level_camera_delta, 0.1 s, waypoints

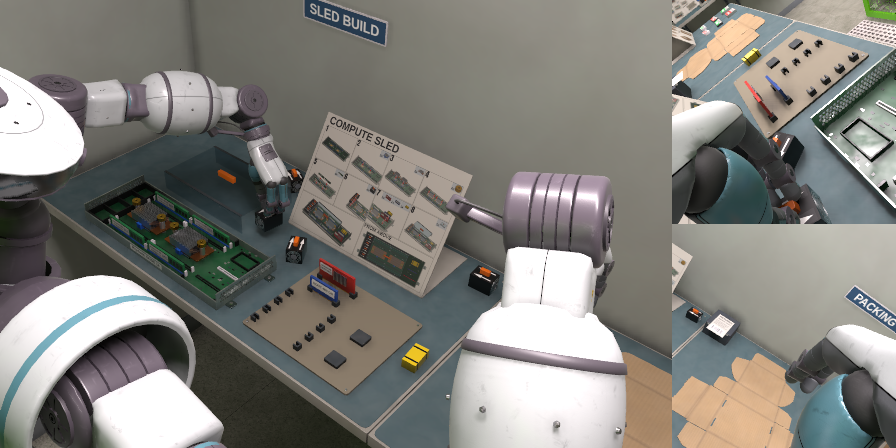R 266 601 614, 0 100 0, 67 0 75, 119, tips 21 -14 152, 30 130 154, 6 130 155. L -140 1050 1451, -2 100 3, -63 -3 77, 5, tips 21 -45 153, 33 -70 155, 8 -70 154. Base. Camera 1133, 1 60 80, 100 -2 0

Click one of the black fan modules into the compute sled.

R500500501500500500500t500500500i500500500 L500499500500499499495t502487496i499507497m500505497 B500500500
